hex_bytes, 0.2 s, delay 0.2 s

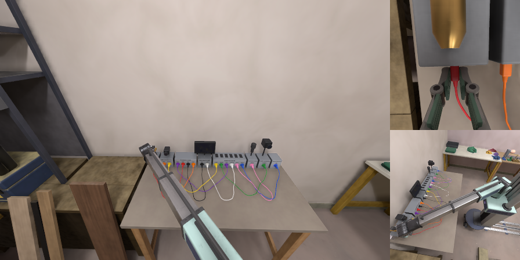R -337 798 808, 1 95 32, 100 0 -2, 13. Base. Camera 1692, 0 50 86, 100 0 0

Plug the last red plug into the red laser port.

81E80380C800800800FFF800800800
